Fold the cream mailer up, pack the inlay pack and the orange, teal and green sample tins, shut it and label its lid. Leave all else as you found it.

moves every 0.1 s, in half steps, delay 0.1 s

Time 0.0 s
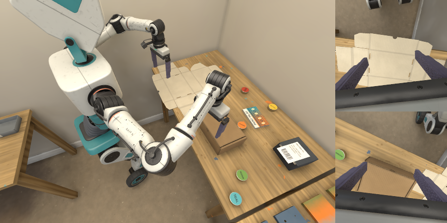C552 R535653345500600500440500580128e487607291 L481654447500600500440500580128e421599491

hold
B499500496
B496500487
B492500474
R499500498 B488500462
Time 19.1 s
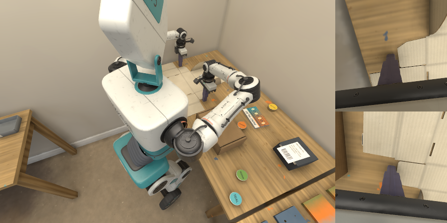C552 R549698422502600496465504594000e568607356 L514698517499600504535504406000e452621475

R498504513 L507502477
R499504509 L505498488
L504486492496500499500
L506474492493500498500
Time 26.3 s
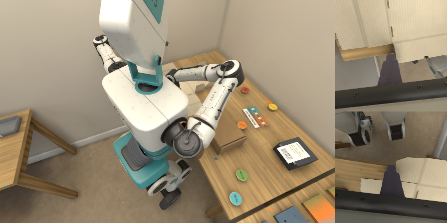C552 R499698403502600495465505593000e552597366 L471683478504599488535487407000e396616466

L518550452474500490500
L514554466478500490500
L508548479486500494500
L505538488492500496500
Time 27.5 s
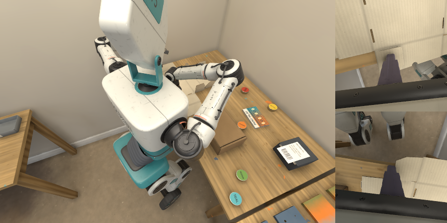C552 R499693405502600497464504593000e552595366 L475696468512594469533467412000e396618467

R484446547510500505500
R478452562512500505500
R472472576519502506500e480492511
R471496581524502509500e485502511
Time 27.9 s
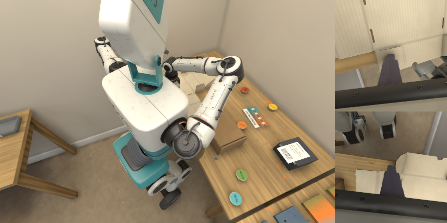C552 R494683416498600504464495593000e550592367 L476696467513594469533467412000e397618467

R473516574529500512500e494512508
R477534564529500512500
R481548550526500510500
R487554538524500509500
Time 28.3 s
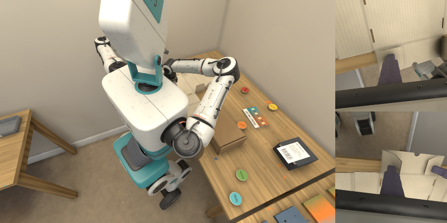C552 R489688429492597522465476591000e549595368 L476696467513594469533466412000e397618467

R493548523516500505500
R496536514508500504500
R498520507e503522503
Re499518504
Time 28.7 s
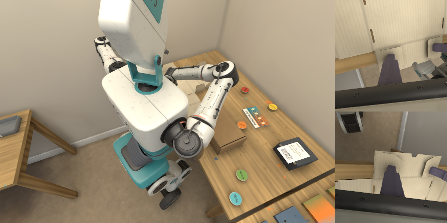C552 R488695433488594532466466588000e550601369 L476696467513594469533467412000e397618467

hold
hold
R501472502493500498500 L499472498504500505500
R502428499486500494500 L497428503511500507500
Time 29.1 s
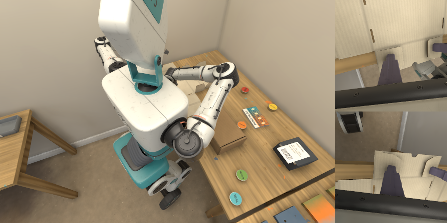C552 R488693433488595530466468589000e550600369 L475694467511595470534468411000e397618467

R504400492483500493500 L495398510519500506500
R506404481480500492500e494476496 L500402513519500506523
R529440461483500493500e520492485 L533440523516500503500e536484520
R557480442486500496500e548492466 L566478529513500500540
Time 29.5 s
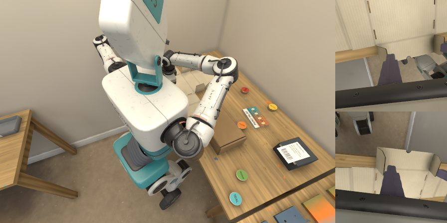C552 R491675429494598517465482592000e550595367 L477675470508598483535482408004e399615468

R577496427488500495500e562488451 L588492532512500498540
R583498419488500495500e563486442 L597496534512500498540
R586498413486500494500 L600494535513498496537
R587500411484500495500 L598494536515498495540
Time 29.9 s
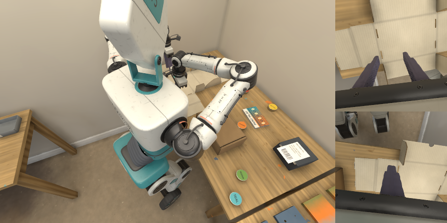C552 R506674414496599510464490593000e560593358 L495673477509599491535489407075e413614474

R587502413484500495500 L598494536515500495528
R585512418486500494500 L596498536513500496526
R571544435488500495500e536512450 L584514532513500496500e570494503
R557578454492500496500 L566536523511498494500
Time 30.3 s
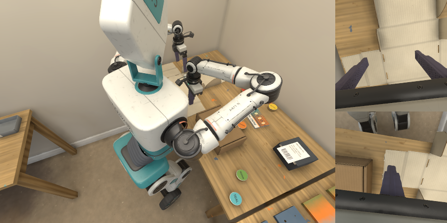C552 R525676396500600500464500593000e573592343 L517673484511599501535497406128e432612477

R538588473 L539570510
R522582489 L516596497502500499500
R511564496 L507592483
R506542498 L507570477
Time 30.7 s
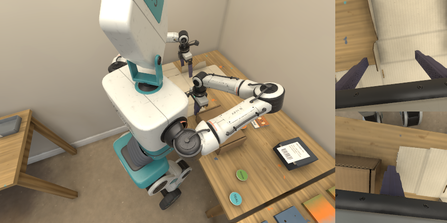C552 R532696390501600497464503593000e578602339 L525691485512599505536500407128e442618477

R502520499 L505538482
hold
hold
L501500502
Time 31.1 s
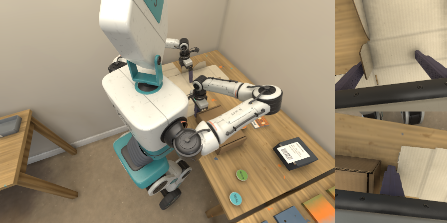C552 R533698390501600497464503593000e578604339 L525696482512599505536500407128e442620477

R499504503 L502502499
R495504512 L506506492
R492502520500498500500 L508512487500498500500
R492500520
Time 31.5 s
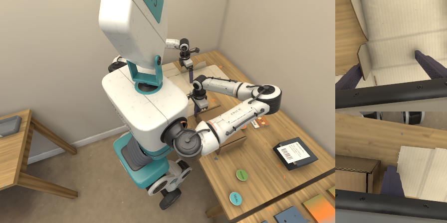C552 R532698392502600496464504593000e577604341 L526697481513599505536500407128e443621476

R495496512 L501508497
R495482512505500503500 L501508497500500500500
R496466514508500504500e505478484
R495454518520500508500e513474462
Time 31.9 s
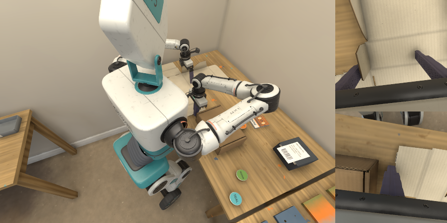C552 R532696392501600497463504593000e577604341 L527697481513599505536500407128e443621476

R492448528532500513500
R490452535538502513500
R486462542538502513500
R484478549537500515500
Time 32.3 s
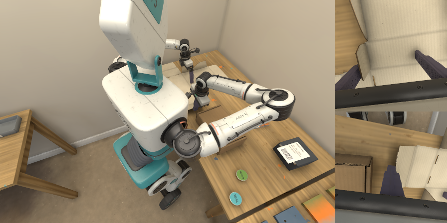C552 R529685398492597521465478591000e582600328 L527697481513599505536500407128e443621476

R482492554534500514500
R479482553526500510500 L498508494
R479466553517500507500
R479458557503500501500e478476549
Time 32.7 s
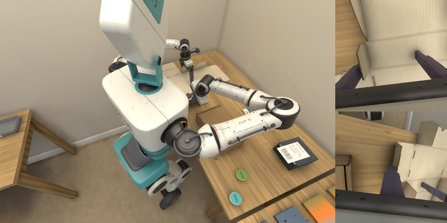C552 R525680409484591539467458584000e583604326 L527697481514599505536500407128e443621477

R477456564490500495500
R475462571485500492500
R473474572486500494500
R470488575491500497500
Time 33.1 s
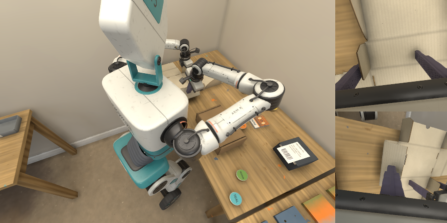C552 R520672424488595530466468588000e573598345 L527697481514599505536500407128e443621476

R468502578499500498500
R470528575509500501500e464522552
R473542572514500506500e474530538
R477508560510500505500
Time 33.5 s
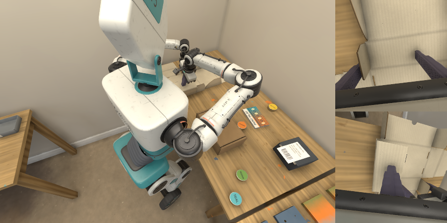C552 R513676440487594533466465587000e565602358 L527697481514599505536499407128e443621476

R482456548
R487422532
R500416519502498499525 L498506501501500502496
R534448508496490493500 L495494510
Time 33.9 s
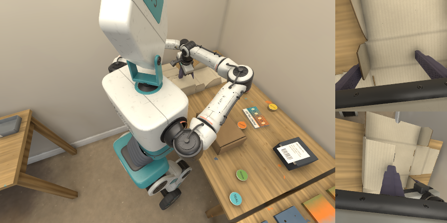C552 R510662448486593534465463586000e560598361 L527697481513599504536499407128e443621476

R568484501491482486540 L488480523501500502473
R582500501488478483540e498496501 L488476529
R589500501488478481540 L490482528502500499460
R589500501488478481540 L488488529502500499472
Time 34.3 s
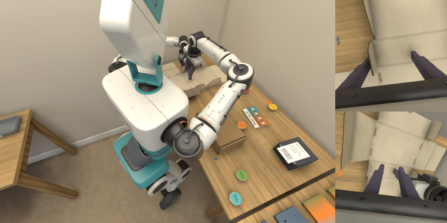C552 R525660448492596526451474583049e559597361 L525693485513599505536500407096e442619477

R588502499486476482540 L488488529500500500468
R586500499486476482531 L488488529
R586500499488478481531 L488490529500500500475
R578500500489480480500 L488490529
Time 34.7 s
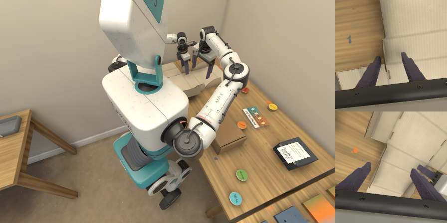C552 R547660448503599514432492573128e556598364 L522690493513599505536500407035e439618477

R563500501491482484500 L490490526
R536500501495490491500 L493494517
L498498507
hold
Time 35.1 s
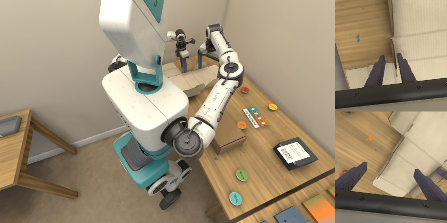C552 R555660448509599510426500568128e553599366 L520689497513599505536500407033e438618477

hold
L500500500500500500467
hold
hold
hold
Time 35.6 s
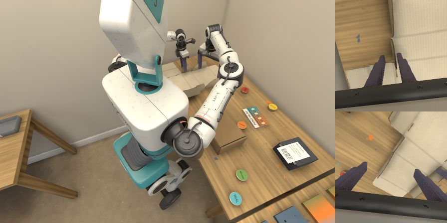C552 R555660448509599510426500568128e553599366 L520689496513599505536500407027e438618477

hold
hold
L499502496500496500500
L501502483500486500500
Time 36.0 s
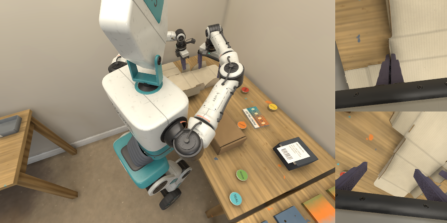C552 R555660448509599510426500568128e553599366 L520689497513599505536500407002e438618477

L500502468500476500500
L500502460500472500500e496490501
L500502460500472500500
L502502460498470501500
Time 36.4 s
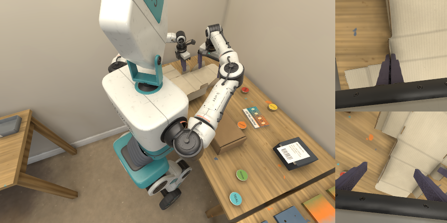C552 R555660448509599510426500568128e553599366 L520689490512599508553501415002e438616477

L502502460497470499500
L502502460499472498500
L500502462500474500526
L501502477498484501500
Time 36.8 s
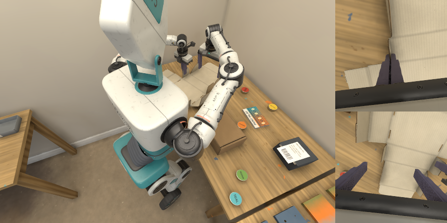C552 R555660448509599510426500568128e553599366 L520689481510599510570500429002e439616477

hold
hold
L500502500500500500500
hold
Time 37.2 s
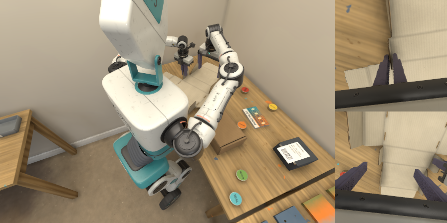C552 R555660448509599510426500568128e553599366 L520689479509599510574500432028e439617477

L500492500
L502462499
L496434501500500500495
L467440509499500503500
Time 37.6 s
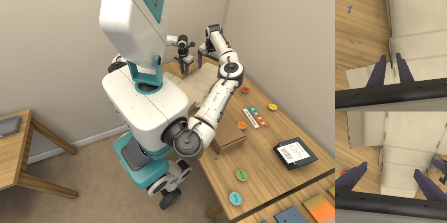C552 R555660448509599510426500568128e553599366 L520685479509599510574500432028e439615477

L435462515497500505489
L416488519496500506500
L406504520494500506494
L404512521494500508500
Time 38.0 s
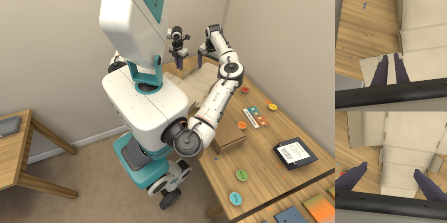C552 R555660448509599510426500568128e553599366 L506677482506599508574501432011e424613476

L404514521494500508496
L404514521494500508500
L406512522496500508495
L418510518496500508500
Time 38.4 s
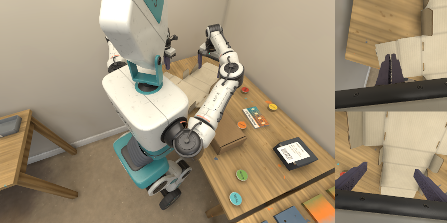C552 R555660448509599510426500568128e553599366 L484680487501600504573502432000e407615472

L437508514498498507500
L467506509
L490502503499500503500
hold
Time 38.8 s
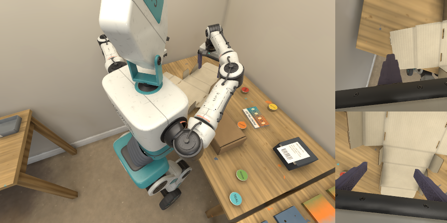C552 R555660448509599510426500568128e553599366 L473681490498600503574504433000e402616469

L500500500500500500500
hold
hold
R499530498e507506496 L497520503
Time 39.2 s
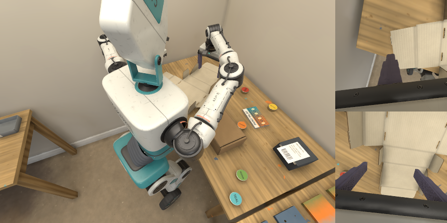C552 R555660448509599510426500568128e553599366 L473681490497600502574503433000e402616469

R499564496e515520493 L491540505
R499586496 L488552508
R499594498 L488552508500502500500
R494598502 L489544506
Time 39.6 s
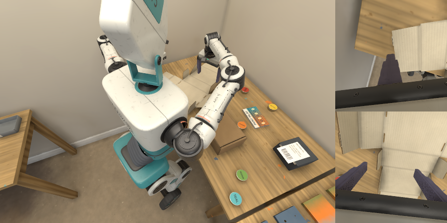C552 R555674447509599510426500568128e556606366 L471690491497600502574504432000e401617469

R490594507 L492534502
R483578514 L497528503
R482556516e475528519 L499522503
R489530512 L500512500
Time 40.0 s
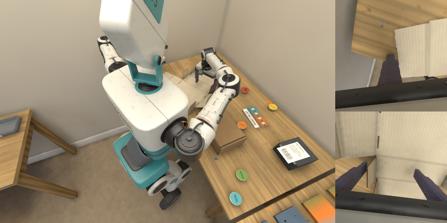C552 R552693449509599510426500568128e553616369 L469697492497600502573504432000e400618469

hold
hold
hold
hold
R496508506 L510504491
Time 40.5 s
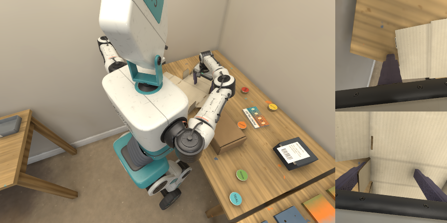C552 R552696450509599510426500568128e552616370 L469698492497600502573504432000e400618469

R491514511 L516504484
R492510509 L517502486
L510496493
L508482493497502497500
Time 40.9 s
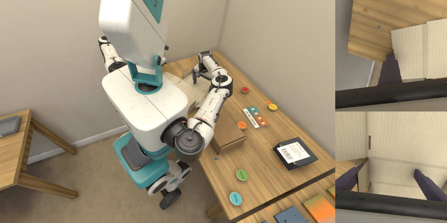C552 R551697452509599510426500568128e550617371 L471698490497600503573504432000e402618469

L510468493494502494500
R496506501500502500500 L515456489487500485500
L520450485477500476500
L529454478474500471500
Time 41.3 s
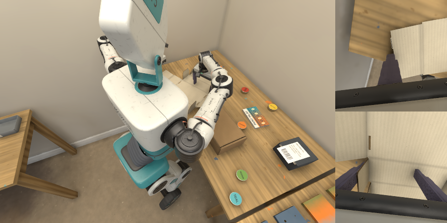C552 R551697452509599510426500568128e550617371 L472692490501600498573498432000e400617468

L533466472474500471500
L540480466474502471500
L546492460474502473500
L544484461481500479500
